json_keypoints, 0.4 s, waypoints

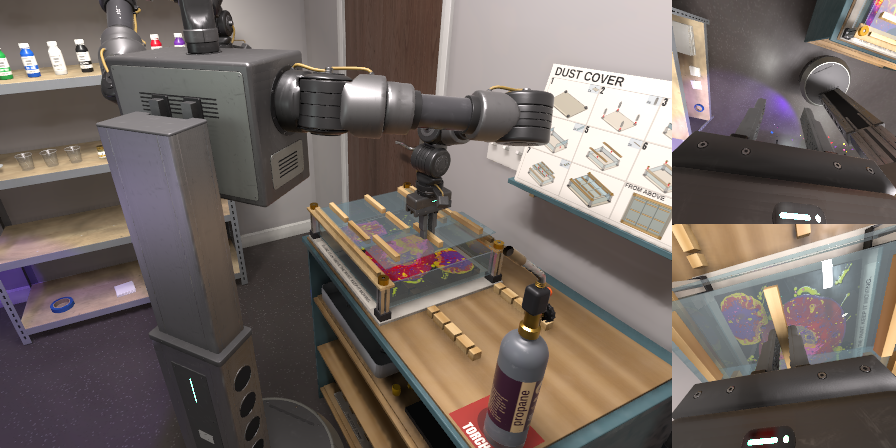R 359 -395 1005, 3 -2 -100, -78 63 -4, 13. L 453 302 1304, 0 0 -100, -60 -80 0, 50. Base. Camera -638 -639 1588, 78 41 -48, 45 -89 -3
{"right": {"points": [355.6, -392.2, 1124.8, 371.8, -405.7, 1005.5, 345.9, -384.6, 1004.3]}, "left": {"points": [452.6, 301.7, 1423.9, 431.6, 273.7, 1303.9, 473.5, 329.8, 1303.9]}, "base": [0.0, 0.0, 0.000]}

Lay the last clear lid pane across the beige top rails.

{"right": {"points": [356.3, -389.9, 1122.8, 370.4, -401.1, 1003.4, 349.1, -383.9, 1002.4]}, "left": {"points": [450.1, 301.4, 1423.2, 429.9, 272.9, 1303.2, 471.8, 329.0, 1303.2]}, "base": [0.1, 0.0, -0.001]}
